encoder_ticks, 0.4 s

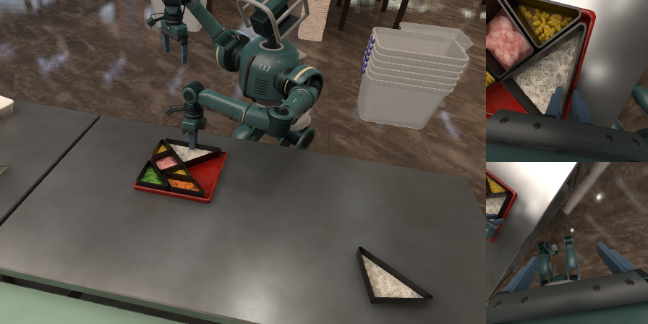R joints 151 36 -118 97 -43 99 -128, 378 -175 255, 0 0 -100, 0 -100 0, 110. L joints 96 26 -87 91 -89 96 13, 489 92 35, 6 5 -100, -79 -61 -8, 20. Torso joints 255. Base. Camera 1071 940 837, -54 -54 -65, -75 66 7
3764,2461,710,3146,1561,3171,589,110,3144,2342,1053,3087,1041,3142,2195,20,255,0,0,2048

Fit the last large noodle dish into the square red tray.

3764,2460,710,3145,1561,3171,589,110,3177,2358,1072,3087,1069,3181,2210,20,255,0,0,2048
